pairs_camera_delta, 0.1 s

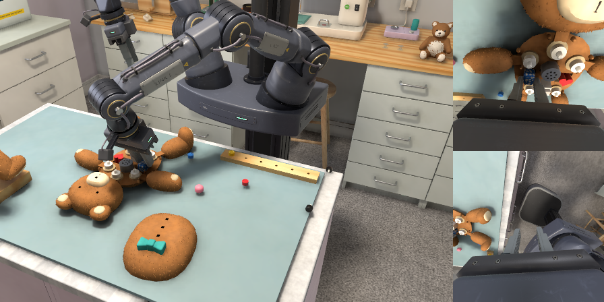R -285 -273 1192, 26 80 54, 3 -56 83, 33. L -207 22 992, 16 58 80, -91 -23 35, 21. Base. Camera 625, 0 -83 -56

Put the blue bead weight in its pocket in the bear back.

R: position x=+0 y=+0 z=+0 | L: position x=+0 y=+1 z=+1 grip=+15 | base forward=+0 left=+0 turn_left=+0.0
